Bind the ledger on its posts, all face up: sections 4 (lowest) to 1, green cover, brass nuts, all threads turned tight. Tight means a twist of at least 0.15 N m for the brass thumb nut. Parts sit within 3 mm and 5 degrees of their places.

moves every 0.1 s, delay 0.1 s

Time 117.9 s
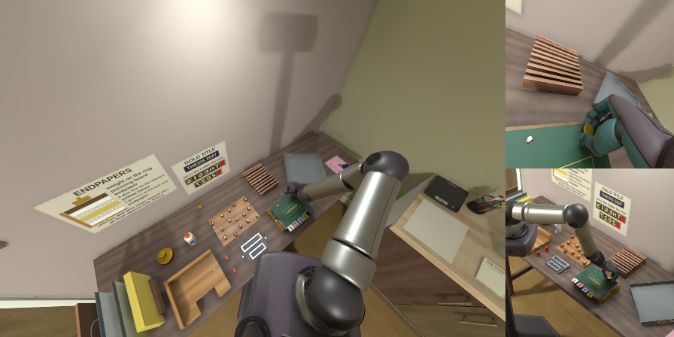C553 R556727375500600500493500600016t516531624i521560626m504562625r487556622l472558609e592596323

R500500499
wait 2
R500500499500510500500t501515496i499493497m500495498
R500500499500521500500
R500500500500537500500e469499518
R501500501500549499500
R501500501500558499500e462508521
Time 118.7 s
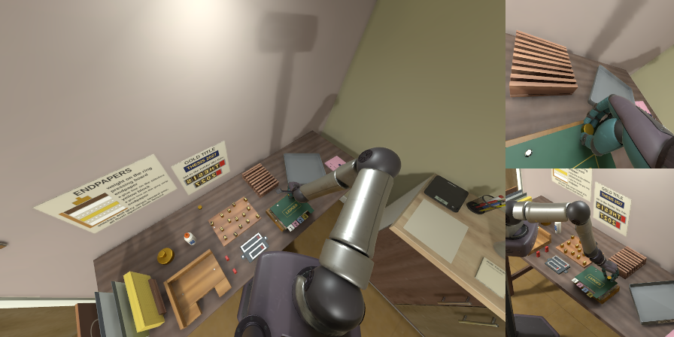C553 R555727375499600500516500599016t516531624i521561625m504563625r487556622l472558609e586596327

R501500501500561499500
R502500500500562500500
R502500500499561500500
R502500500499561500500e488527510
R502500499499561500500
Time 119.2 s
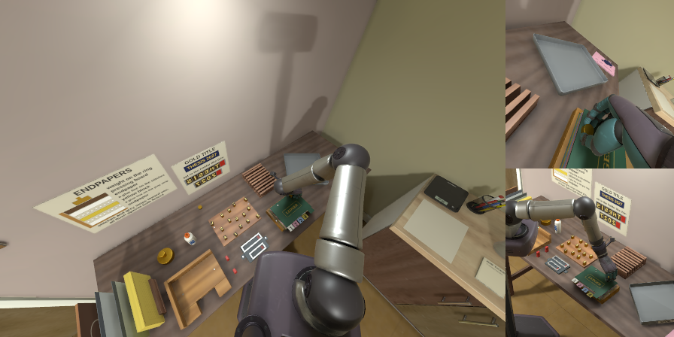C553 R556727376500600501589500546016t516531624i521560625m504562625r487556622l472558609e573601334

R502500499500562500500
R502500499500562500500
R502500498500562500500
R502500498499561500500
R502500498500561500500
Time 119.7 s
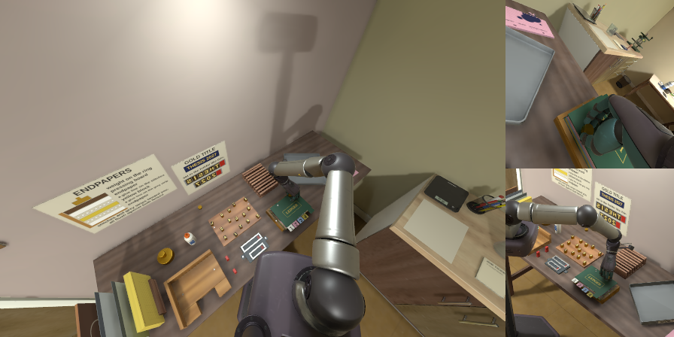C553 R557727376500600500588500453016t516531624i521561625m504563625r487556622l472558609e570614337

R502500497500561501500
R502500497500561501500
R501500497500560501500
R501500497500560500500
R501499497500558500500t500511497i500494498m500495498
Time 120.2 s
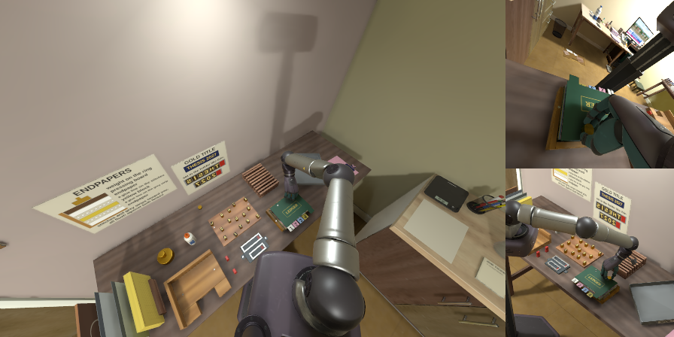C553 R558727375500600500512500401016t516531624i521561625m504563625r487556622l472558609e576626335

R500499498500547500500t500504499i500498499m500498499
R500498498500533500500t500499500i500501500m500501500r500501500l500501500
R500498498500517500500t500497500i500503500m500503500r500504500l500504500
Rt500495500i500505500m500505500r500506500l500506500
Rt500493500i500508500m500507500r500513500l500512500
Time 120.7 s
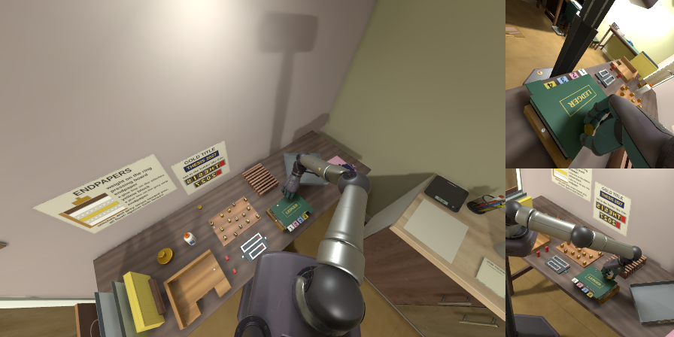C553 R557727375501600500448500415019t515529625i521563625m504565625r487557621l472560609e588628329

Rt500495500i500506500m500504500
Rl500507500
hold
R499498500500492500500
R498497501500482500500
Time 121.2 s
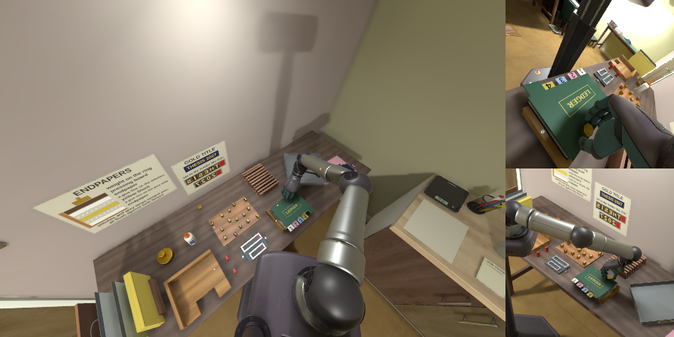C553 R557726375500600500447500415032t515523624i521570625m504570625r487570622l472572609e588628329

R497497502500464500500
R498498501500448500500t500501500
R499499500500438500500
R500499499500434500500
R500499500500433500500
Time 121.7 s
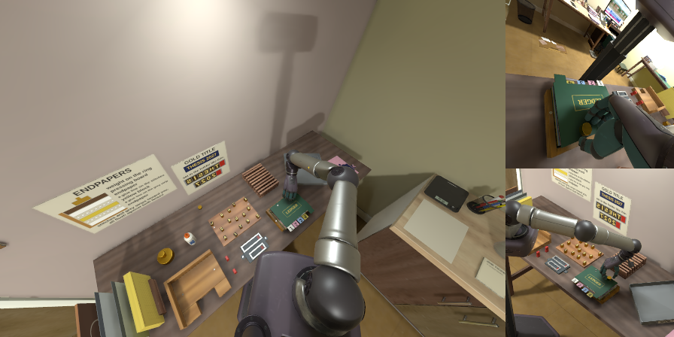C553 R557726375500600500503500400031t515524624i521570625m504570625r487570622l472572609e578626334

R500499500500433500500
R500499500500434499500
R500499499500434499500
R499499499500434500500
R499499498500434500500
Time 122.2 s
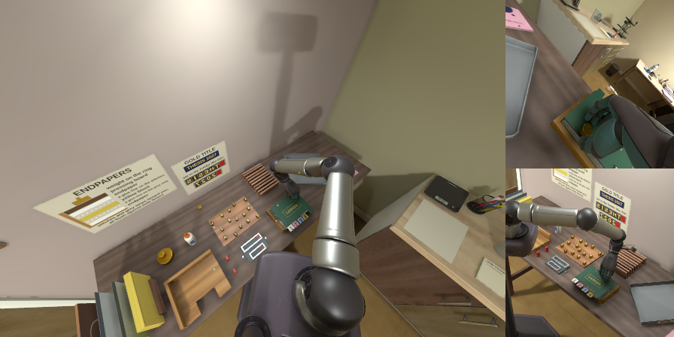C553 R557726376500600500588500453031t515524624i521570625m504570625r487570622l472572609e571614336

R500499498500435500500
R500499498501435500500
R500499499501434500500
R499499499500434500500
R499499498500434500500e527482484
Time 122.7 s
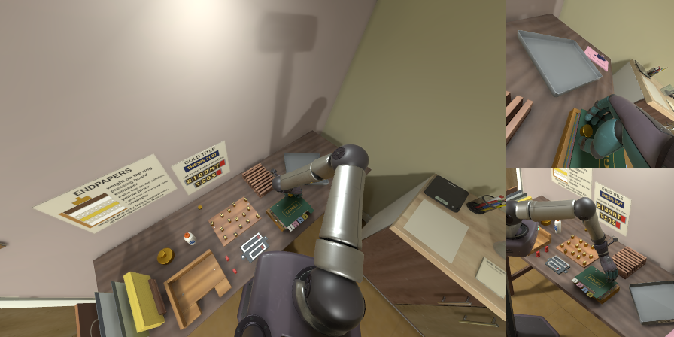C553 R556726376500600500585500553031t515524624i521570625m504570625r487570622l472572609e574600333

R499499498500435501500
R500499497500435501500e550497473
R501499498501434501500
R501499498501434501500
R502499499501434501500
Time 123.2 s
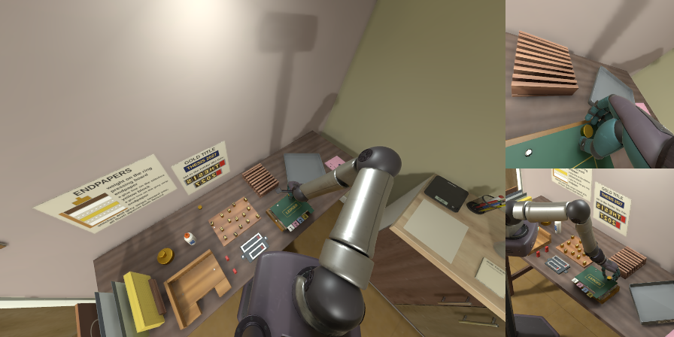C553 R555726375500600499497501600031t515524624i521570625m504570625r487570622l472572609e590595324

R504499500501435501500
R507499500501437500500t500505500i500497500m500495500r500495500l500495500e548557463
R508501501501450501500e527549478
R505503502501465501500t500505500i500496500m500495500r500495500l501495500e511537491
R502503502500482501500t500505500i500497500m500495500r500495500l501495500
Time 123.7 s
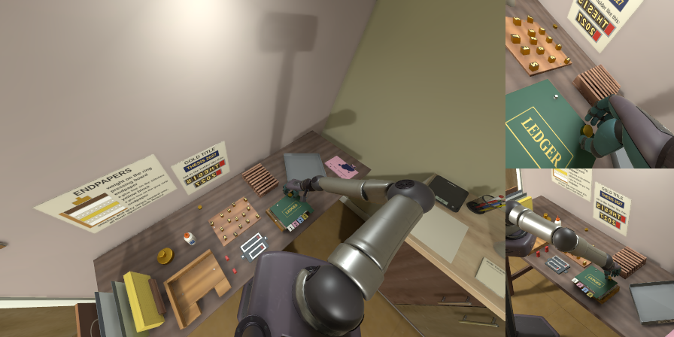C553 R555726375501600500414501552025t515527624i521568625m504567625r487567622l472568609e612613309

Rt500499500i500496501m500495500r500495500l500495500
Rm500495500r500495500l500495500
R499500500t499499500i500495500m500499500r500495500l500495500
Rt500504499i500498499m500499499r500496500
R500500499500502500500t500510498i499496499m500498499
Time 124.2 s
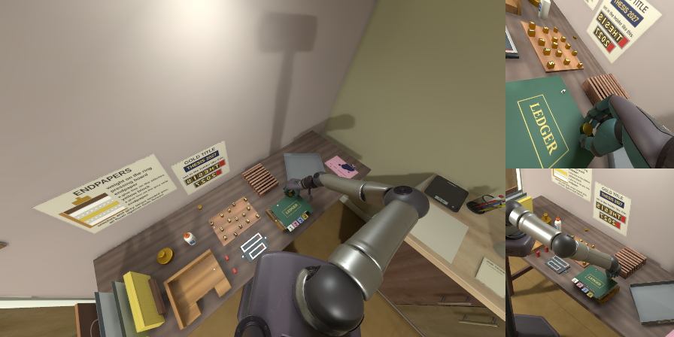C553 R556727375500600500407501537020t516527625i521563626m504562626r487560622l472561609e613618308

R500500499500510500500t501515496i499494498m500496498
R500499500501520500500t501515496i499493498
R498499500501537500500t501512497r500499500l500499500
R497500500500551500500
R497499500500559501500t501512497
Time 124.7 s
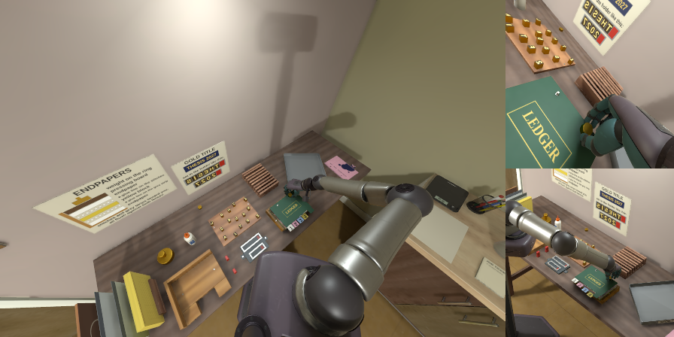C553 R556727375500600500418500558017t515530624i521563625m504561625r487557622l473559609e612613308

R498499501500562500500t501515496m501496499e443456542
R499499501500563500500t502517495i500494498
R501499501500564499500t503518495i500494498
R501499500500563498500m500495498
R500499500500563498500e442497529
